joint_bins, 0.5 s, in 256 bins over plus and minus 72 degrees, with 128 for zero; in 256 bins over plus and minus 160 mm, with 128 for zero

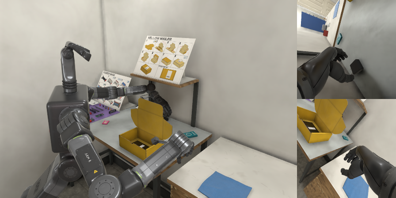R joints 41 67 -29 103 104 -63 -37, 463 -286 141, 13 20 -97, 52 82 24, 30, tips 15 25 124, 21 69 126, 4 69 126, -12 69 121, -27 72 109. L joints 66 48 -54 56 103 -66 -97, 623 370 56, 44 6 -90, -13 99 0, 66, tips 15 -7 124, 21 -87 125, 4 -87 125, -13 -88 122, -28 -90 109. Torso joints 295. Base. Camera 105 -1038 720, 25 91 -34, 96 -27 0

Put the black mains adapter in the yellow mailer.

128 128 128 128 128 128 128 78 128 128 128 128 128 128 128 128 128 128 128 128 128 128 128 122 127 129 125 129 131 122 174 128 128 128 128 128 128 128 128 128 128 128 128 128 128 128 128 128 128 128
